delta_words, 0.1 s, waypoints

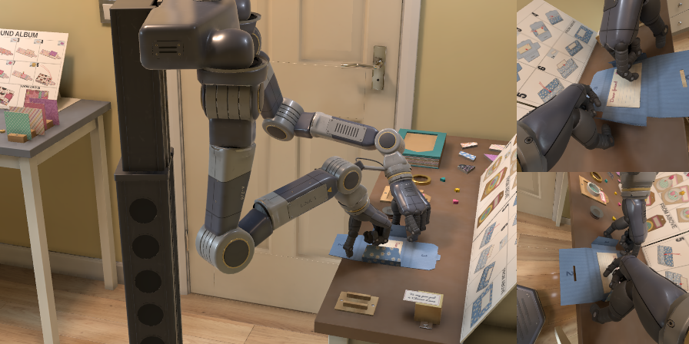R 236 839 1546, -8 100 -5, 80 10 59, 42, tips 15 7 119, 15 83 120, 6 44 74, -10 40 66, -21 39 60. L 348 855 1630, 2 100 -7, -32 8 94, 24, tips 17 -20 107, 16 -74 108, 6 -43 74, -10 -40 66, -21 -39 59. Base. Camera 857, 0 38 92, 100 1 0

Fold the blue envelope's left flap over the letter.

R right 1 down 8 near 1 tipnear 1 tipleft 1 open 6t499500500i499513500m501500500r500499500l500500499 L right 1 down 5 near 2 tipaway 0 close 1t500500500i500500500m500500500r500500500l501500500 B501500500
